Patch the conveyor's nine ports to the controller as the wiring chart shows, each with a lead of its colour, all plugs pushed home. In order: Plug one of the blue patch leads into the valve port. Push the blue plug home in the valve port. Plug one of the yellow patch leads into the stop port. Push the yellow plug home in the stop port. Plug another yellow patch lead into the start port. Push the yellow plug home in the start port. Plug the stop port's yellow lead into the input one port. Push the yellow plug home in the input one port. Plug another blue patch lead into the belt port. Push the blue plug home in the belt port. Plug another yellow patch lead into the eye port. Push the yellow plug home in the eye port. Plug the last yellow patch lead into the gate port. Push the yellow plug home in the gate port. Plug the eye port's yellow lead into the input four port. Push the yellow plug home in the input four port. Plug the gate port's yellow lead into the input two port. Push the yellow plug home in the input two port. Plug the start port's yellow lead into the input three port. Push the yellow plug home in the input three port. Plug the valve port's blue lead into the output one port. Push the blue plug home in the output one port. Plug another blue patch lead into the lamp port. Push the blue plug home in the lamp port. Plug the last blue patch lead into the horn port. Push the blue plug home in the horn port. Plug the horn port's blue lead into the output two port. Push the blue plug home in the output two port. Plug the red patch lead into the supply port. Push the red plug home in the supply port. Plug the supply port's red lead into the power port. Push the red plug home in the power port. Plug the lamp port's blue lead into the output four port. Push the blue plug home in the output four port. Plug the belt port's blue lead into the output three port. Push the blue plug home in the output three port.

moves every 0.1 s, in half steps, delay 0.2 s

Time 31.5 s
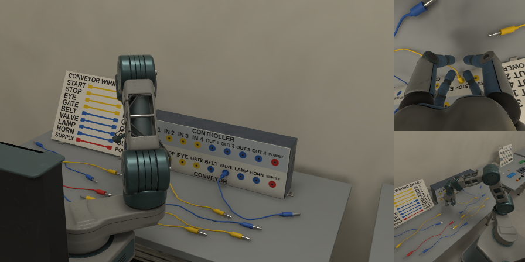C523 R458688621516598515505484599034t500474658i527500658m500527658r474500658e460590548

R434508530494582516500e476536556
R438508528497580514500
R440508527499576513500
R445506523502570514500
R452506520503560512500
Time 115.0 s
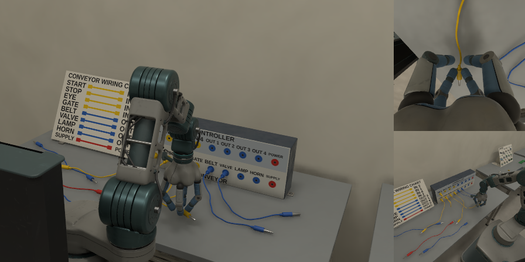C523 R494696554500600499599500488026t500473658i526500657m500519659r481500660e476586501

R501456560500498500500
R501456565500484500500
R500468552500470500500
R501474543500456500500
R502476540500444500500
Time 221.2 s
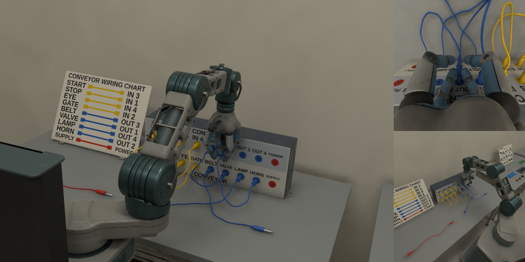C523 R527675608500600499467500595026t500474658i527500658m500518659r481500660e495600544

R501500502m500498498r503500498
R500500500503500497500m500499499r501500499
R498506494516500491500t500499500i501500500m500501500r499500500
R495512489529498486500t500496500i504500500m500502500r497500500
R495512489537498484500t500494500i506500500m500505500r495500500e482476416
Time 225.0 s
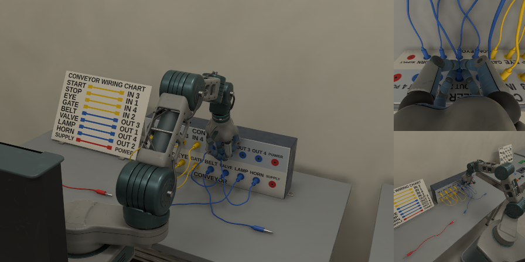C523 R528678610512596525465480592012t500489655i513500656m500519658r481500658e492596531

R507500517
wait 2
R503502507t500506497i487500493m500482491r519500491
R498500496t500498499i497500497m500492495r509500495
R490490476t500489501i509500500m500503498r497500498
R478478453t500486502i513500501m500506500r494500499
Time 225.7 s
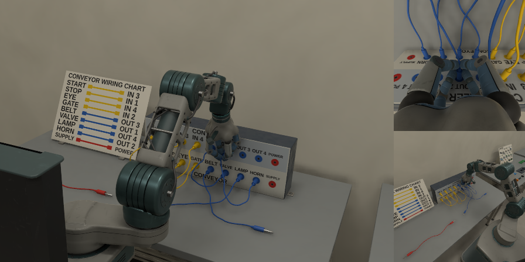C523 R528678610512596526465480592012t500489655i513500656m500519658r481500658e492595531

R466458425t500487502i514500502m500507500r495500499
R460446419500502500500t500494501i508500501m500505501
R447460440497516503500i502500500m500502500r498500500
R430484467493534505500
R405508490490548506500t500501500i499500500
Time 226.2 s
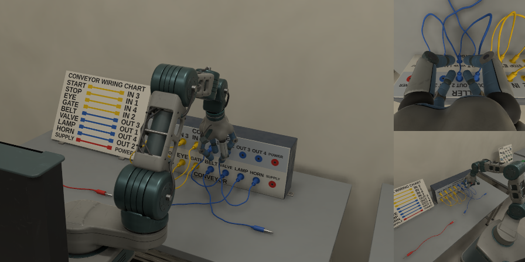C523 R522670597513595527465479591034t500473657i527500657m500526657r474500657e486587516

R383526501490556506500
R372532506490558508500e458508533
R370534507490558508500
R373534503493560509500
R372536506496560510500
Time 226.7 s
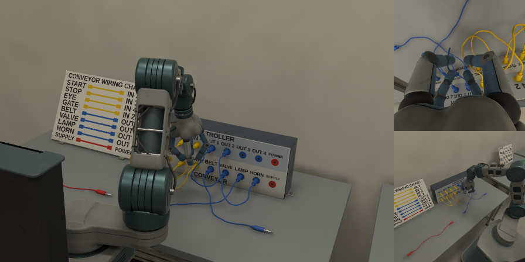C523 R496672593516598514507485599034t500474657i526500657m500526657r473500657e475585517

R374534505497558512500
R374534505497558512500
R374534505497560512500e465524534
R376534504499560513500e465528530
R380532503501556513500
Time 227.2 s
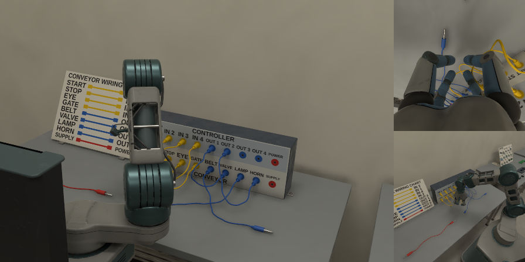C523 R462682594512599502558492581034t500474657i526500657m500526657r473500657e465588528

R387530504503552512500
R402528504504546509500
R419522504504538509500
R453512502503522507500
R486504502502508504500
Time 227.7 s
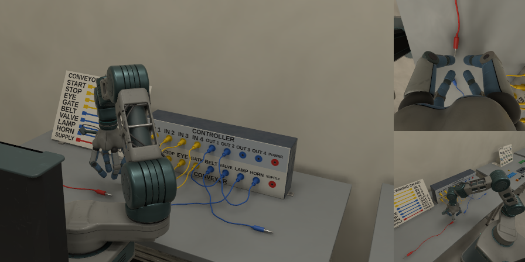C523 R432690595503600499590498543034t500474657i526500657m500526657r473500657e455594536

R500498500
hold
R499504503
R484526509
R467550514
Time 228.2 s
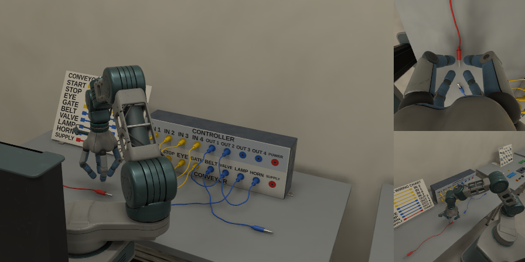C523 R425691595500600500594500534034t500474657i526500657m500526657r473500657e453595537

R465560515501498502500
R478556509
R491542504e488528514
R496532502
R500518500
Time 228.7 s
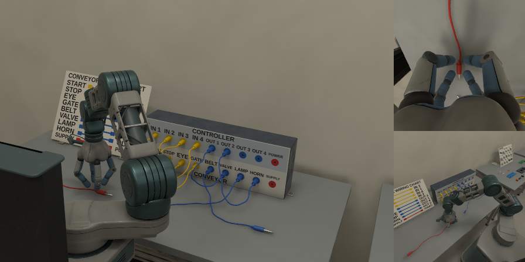C523 R419703598500600500594500534034t500474657i526500657m500526657r473500657e449601544

R500506500
R500500500
hold
Rm500493501r507500501
hold
Rm500493500r507500500
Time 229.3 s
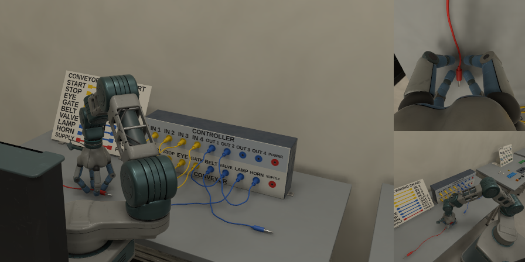C523 R419707598499600500594501534033t500474657i526500657m500526657r473500658e448604544

Rm500493499r507500499
Rm500491498r509500498
Rr509500498
Rm500490497r510500497
Rm500488496r512500495
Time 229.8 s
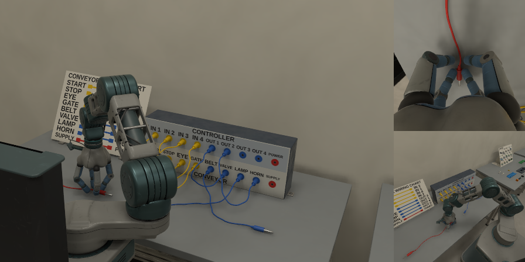C523 R419707598499600500594501534027t500474657i526500657m500520659r480500659e448604544

Rm500487494r515500493
Rm500485493
hold
hold
hold
R500496500
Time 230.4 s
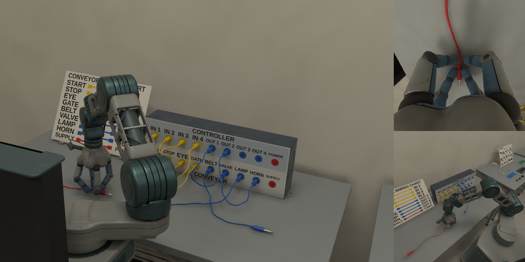C523 R419707598499600500594500534026t500474657i526500657m500519659r481500659e448603544

R500488500
R500474500
R500464500
R500454500
R500452500
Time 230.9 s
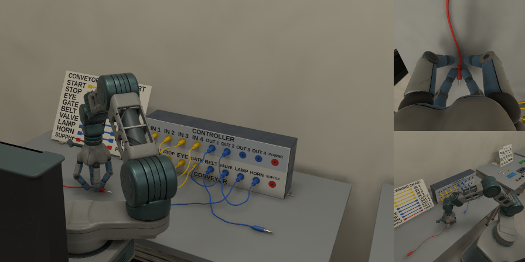C523 R419702598499600500594501534026t500474657i526500657m500518659r481500659e449601543

R500468500
hold
hold
hold
R524498470
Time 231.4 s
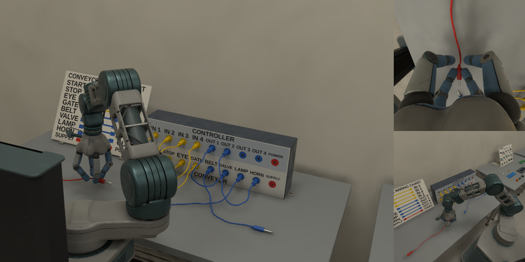C523 R419696598499600500594501534026t500474657i526500657m500518659r481500659e450598541

R552496439
R571494416
R577496409
R581496409
R585496412e542458430
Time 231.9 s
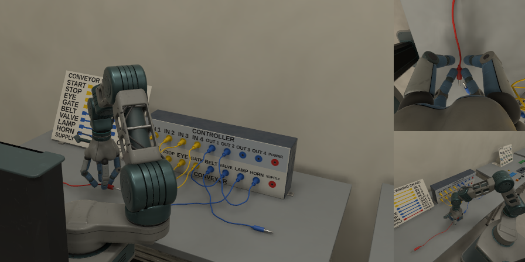C523 R432695583499600501594500534026t500474657i526500657m500518659r481500659e457591527

R592498420
R599498430
R605498436
R608498442
R611500449
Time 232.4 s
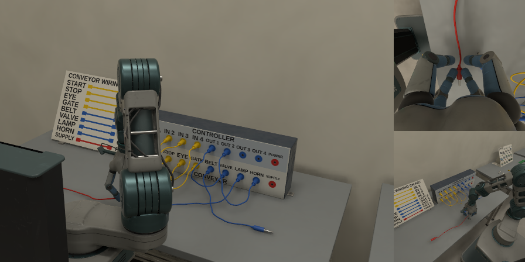C523 R454694564499600501594501535026t500474657i526500657m500518659r481500659e466583511

R612500451
R612500453
R613500455
R614500456
R616500460
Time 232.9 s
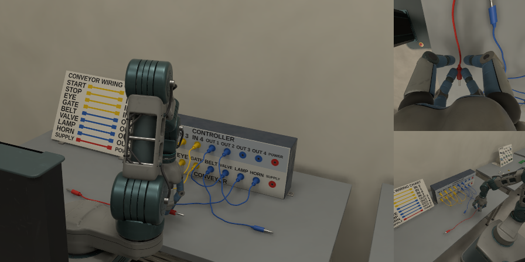C523 R484694550499600500594501535026t500474657i526500657m500518659r481500659e473581498

R617500464
R616500466e536514493
R617500468499502498500e542520497
R615500469499498498500e545520498
R604500474499484498500
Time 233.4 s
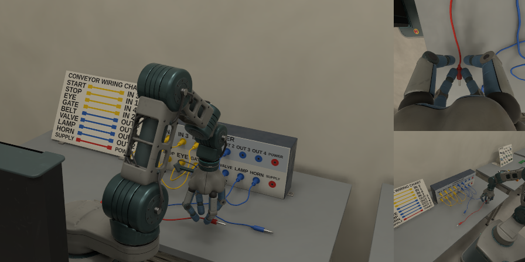C523 R514694540499600500594501534025t500474657i526500657m500518659r481500659e482582494

R591500479499466498500
R589500480501448497500
R597500483501436497500
R605496501499428498500
R603492533499422498500
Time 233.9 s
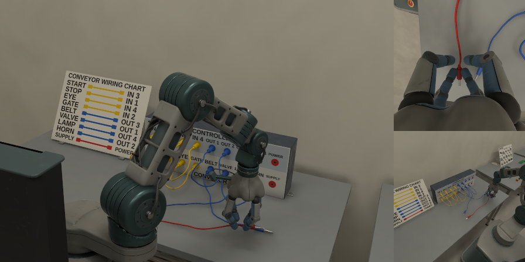C523 R541694533499600500580501560025t500474657i526500657m500518659r481500659e494588495

R574490573501420497500
R539486603501420497500e532538565
R516484619499422498500
R507488621499424498500
R507496610502430499500
